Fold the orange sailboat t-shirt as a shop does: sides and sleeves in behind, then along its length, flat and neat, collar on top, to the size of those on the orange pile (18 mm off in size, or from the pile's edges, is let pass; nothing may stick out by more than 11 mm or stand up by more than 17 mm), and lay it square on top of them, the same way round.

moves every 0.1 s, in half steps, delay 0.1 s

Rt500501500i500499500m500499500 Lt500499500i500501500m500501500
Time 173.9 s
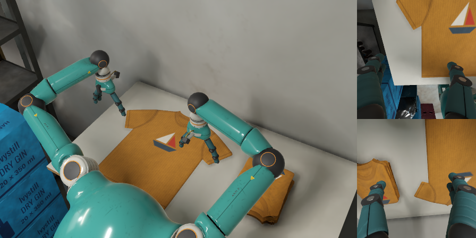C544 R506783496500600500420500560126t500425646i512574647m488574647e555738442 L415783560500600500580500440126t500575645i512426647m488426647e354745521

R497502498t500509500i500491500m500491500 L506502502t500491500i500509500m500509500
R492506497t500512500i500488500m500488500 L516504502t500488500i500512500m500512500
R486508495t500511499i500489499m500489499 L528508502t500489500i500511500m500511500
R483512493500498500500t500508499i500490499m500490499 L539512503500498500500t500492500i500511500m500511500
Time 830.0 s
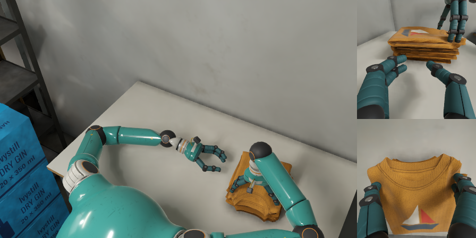C544 R554812466500600500409500542126t500417641i512581643m488581642e580771398 L526819509589521459458500409040t500529646i512472647m488472647e399807539

R500478503i500503499m500502499
R502480504
R505482511i500502499e499486509
R507484517e498482513
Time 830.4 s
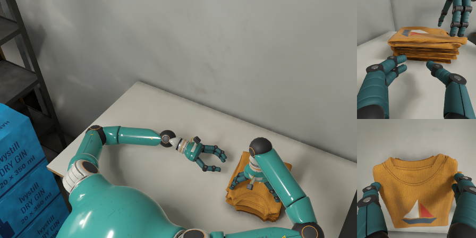C544 R554807467500600499409500542126t500417641i512583642m488582642e580769400 L526818509589521459458500409040t500529646i512472647m488472647e399807539

R509486521e499484519
R510488524e498490520
R510490527e495484521 Le502500501
R510494527e494480518
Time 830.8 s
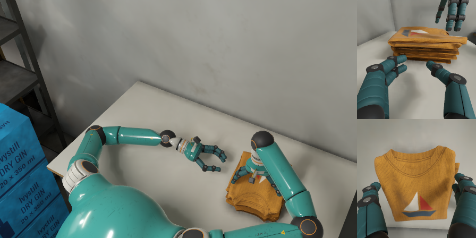C544 R556804471500600499409500542126t500416640i512583641m488583642e579766404 L526818509589521459458500409040t500529646i512472647m488472647e399807539

R512496525
R511498523
R509502521
R509502521
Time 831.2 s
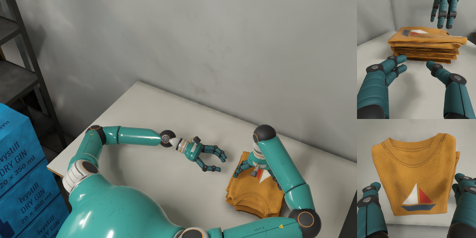C544 R559803477500600499409500542126t500416640i512583641m488583642e578764409 L526818509589521459458500409040t500529646i512472647m488472647e399807540

R510500524
R510500524
R510500524
R510500524
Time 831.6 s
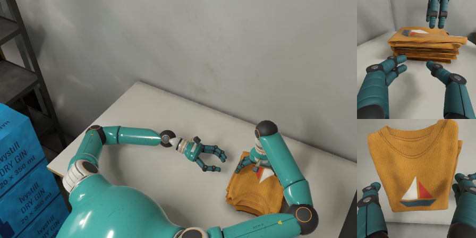C544 R561803482500600499409500542126t500416640i512583641m488583642e577765412 L526819509589521459458500409040t500529646i512472647m488472647e399807540

R509500521
R507500517
R505500513
R505500511
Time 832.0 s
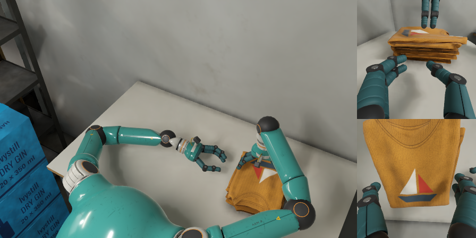C544 R563803487500600499409500542126t500416640i512583641m488583642e576765417 L526819509589521459458500409040t500529646i512472647m488472647e399807540

hold
hold
hold
R498502499500496500500t500498498i500502498m500502498
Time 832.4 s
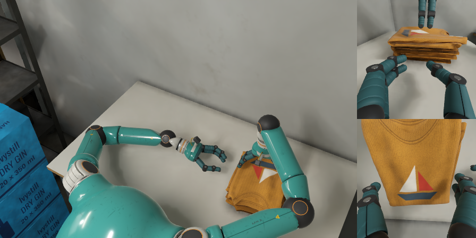C544 R563803488500600499409500542126t500416640i512583641m488583642e576765417 L526819509589521459458500409040t500529646i512472647m488472647e399807540

R498502499500492500500
R500504497500488500500t500498499i500502499
R499506494500482500500
R499506494500480500500
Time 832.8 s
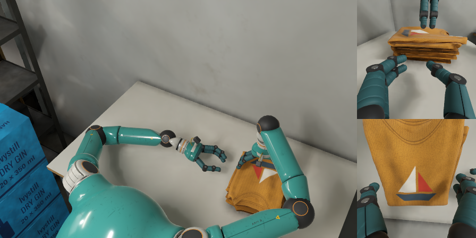C544 R563804487500600499407500536126t500414639i512585640m488584640e576765417 L526819509589521459458500409040t500529646i512472647m488472647e399807540

R498506496500480500500
R497508498502480501500
R498510496502480501500
R498510496500482500500
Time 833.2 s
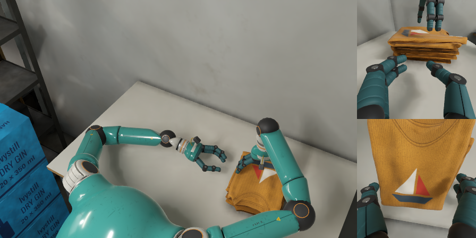C544 R563806486500600500402500519126t500414639i512585640m488585640e577767416 L526819509589521459458500409040t500529646i512472647m488472647e399807540

R500508497500482500500
R498510499500486500500e502500494
R498510499500492500500e501498496
R500510497
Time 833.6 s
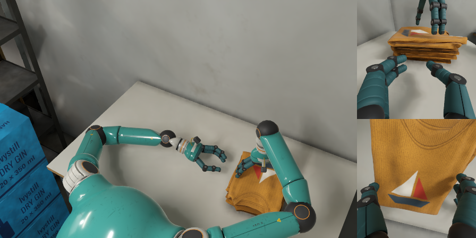C544 R562808486500600500400500509126t500414639i512585640m488585640e577767415 L526819509589521459458500409040t500529646i512472647m488472647e399807540

R500512497
R500516497
R500514500
R500510500
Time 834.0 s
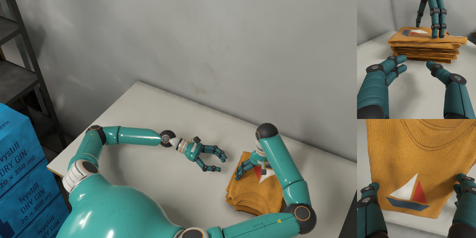C544 R562811485500600500400500509126t500414639i512585640m488585640e577768414 L526819509589521459458500409040t500529646i512472647m488472647e399807539

R500508500
hold
hold
hold
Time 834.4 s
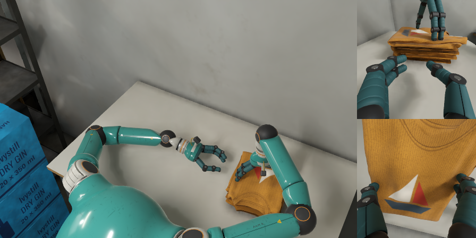C544 R562812485500600500400500509126t500414639i512585640m488585640e577769414 L526819509589521459458500409040t500529646i512472647m488472647e399807539

Rt500495496i500505496m500505496
hold
R499502502i500504497
hold
R499504502m500501500
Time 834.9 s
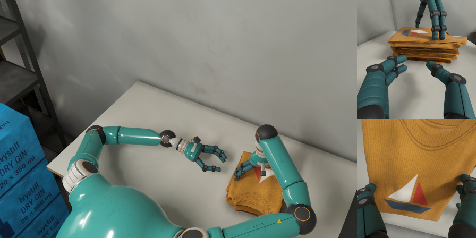C544 R562812485500600500400500509126t500409635i512590637m488589636e577769414 L526819509589521459458500409040t500529646i512472647m488472647e399807539

hold
R500504500
R500506500
R500508500
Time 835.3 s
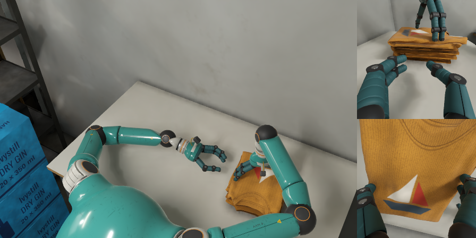C544 R562813486500600500400500509126t500409635i512590637m488590636e577769414 L526819509589521459458500409040t500529646i512472647m488472647e399807539

R500508500
R500506500
R500506500
hold
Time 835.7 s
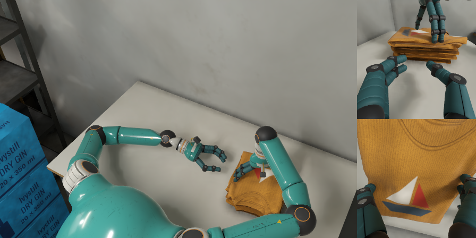C544 R562814486500600500400500509126t500409635i512590636m488590636e577770414 L526819509589521459458500409040t500529646i512472647m488472647e399807539

hold
R500502500
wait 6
R500504500i500499500
hold
R500506500
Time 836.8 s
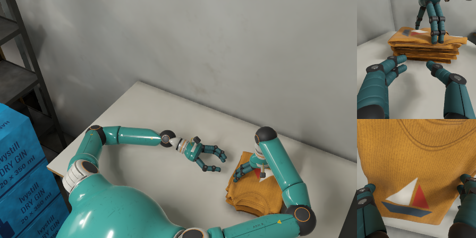C544 R562815486500600500400500509126t500409635i512590636m488590636e577770414 L526819509589521459458500409040t500529646i512472647m488472647e399807539

R500506500t500501501
R500508500
hold
hold
